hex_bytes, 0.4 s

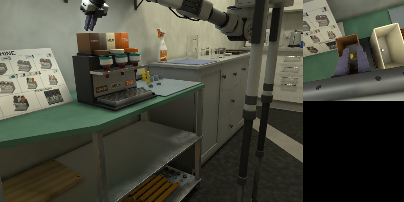R -287 -51 1091, -45 81 37, 64 0 77, 16. Base. Camera 1103, -1 27 96, 100 3 0

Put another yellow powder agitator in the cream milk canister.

883C627A769089C9C1C3B800800800
